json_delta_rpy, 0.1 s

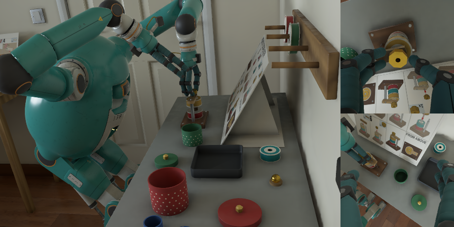R 432 -196 1032, 51 43 -74, 61 -79 -4, 126, tips 0 -75 146, 12 74 147, -12 74 147. L 436 0 884, 1 -1 -100, 22 98 -1, 38, tips 0 28 146, 12 -27 147, -12 -27 146. Base. Camera 735 -1157 1287, -30 88 -38, 95 27 -12

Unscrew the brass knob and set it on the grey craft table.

{"left": {"rotation": {"roll": 0.0, "pitch": 0.0, "yaw": -7.2}}}
